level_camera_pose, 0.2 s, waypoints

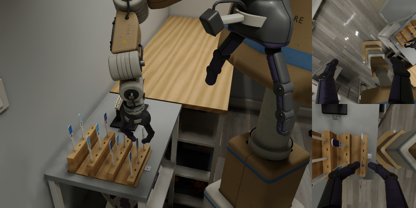R -45 640 772, 6 97 22, 96 0 -27, 19, tips 0 -18 146, 0 17 146. L 132 233 378, 0 100 0, -50 0 87, 126, tips 0 75 146, 0 -74 147. Base. Camera 770, 1 54 84, 100 -2 0
R489660443506597522596500473019t500500500i500500500 L533558345500600500450500587126t500500500i500500500 B500500500

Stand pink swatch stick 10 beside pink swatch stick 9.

R489662443506597522596500474018
